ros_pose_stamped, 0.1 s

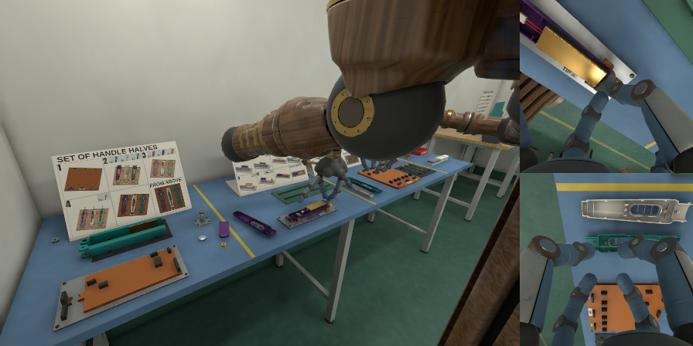R 611 -452 928, 0 0 -100, 80 -60 0, 48, tips 0 -34 179, 34 0 179, 0 34 179, -34 0 179. L 565 -135 862, 0 0 -100, 100 9 0, 0, tips 0 10 179, 146 0 158, 0 -10 179, -144 0 160. Base. Camera -125 494 1339, 84 -38 -39, -40 -91 2
right_pose: {position: {x: 0.6106, y: -0.4524, z: 0.9284}, orientation: {x: 0.893, y: 0.449, z: -0.001, w: 0.000}}
right_gripper: {position: 0.0484}
right_thumb: {thumb_x: 0.0000, thumb_y: -0.0341, thumb_z: 0.1791}
right_index: {index_x: 0.0343, index_y: -0.0004, index_z: 0.1792}
right_middle: {middle_x: 0.0003, middle_y: 0.0339, middle_z: 0.1791}
right_ring: {ring_x: -0.0340, ring_y: -0.0002, ring_z: 0.1789}
left_pose: {position: {x: 0.5649, y: -0.1345, z: 0.8621}, orientation: {x: -0.675, y: -0.738, z: 0.001, w: 0.001}}
left_gripper: {position: 0.0000}
left_thumb: {thumb_x: 0.0000, thumb_y: 0.0099, thumb_z: 0.1787}
left_index: {index_x: 0.1457, index_y: 0.0002, index_z: 0.1576}
left_middle: {middle_x: -0.0003, middle_y: -0.0096, middle_z: 0.1789}
left_ring: {ring_x: -0.1438, ring_y: 0.0000, ring_z: 0.1597}
base: {forward: 0.0000, left: 0.0000, turn_left: 0.000}

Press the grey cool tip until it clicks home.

right_pose: {position: {x: 0.6107, y: -0.4524, z: 0.9283}, orientation: {x: 0.893, y: 0.449, z: -0.002, w: 0.001}}
right_gripper: {position: 0.0482}
right_thumb: {thumb_x: 0.0000, thumb_y: -0.0342, thumb_z: 0.1791}
right_index: {index_x: 0.0351, index_y: -0.0004, index_z: 0.1791}
right_middle: {middle_x: -0.0004, middle_y: 0.0346, middle_z: 0.1791}
right_ring: {ring_x: -0.0343, ring_y: -0.0005, ring_z: 0.1788}
left_pose: {position: {x: 0.5654, y: -0.1339, z: 0.8589}, orientation: {x: -0.675, y: -0.738, z: 0.001, w: 0.001}}
left_gripper: {position: 0.0006}
left_thumb: {thumb_x: 0.0000, thumb_y: 0.0100, thumb_z: 0.1788}
left_index: {index_x: 0.1449, index_y: 0.0002, index_z: 0.1583}
left_middle: {middle_x: -0.0003, middle_y: -0.0093, middle_z: 0.1781}
left_ring: {ring_x: -0.1464, ring_y: 0.0000, ring_z: 0.1575}
base: {forward: 0.0002, left: 0.0000, turn_left: 0.000}
